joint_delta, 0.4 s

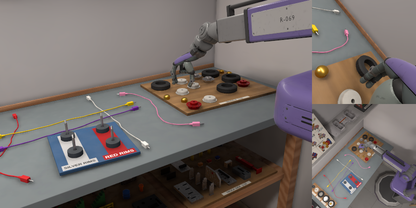R joints 11 77 133 24 -46 -40, 739 -70 56, 0 0 -100, 96 29 0, 56, tips 15 12 122, 24 83 123, 6 83 123, -8 31 78, -19 32 70. Torso joints 714. Base. Camera -196 693 447, 77 -52 -37, -57 -82 -3

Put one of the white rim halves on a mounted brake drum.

R498499499498502502501t500500500i500500500m500500500r500500499l500500500
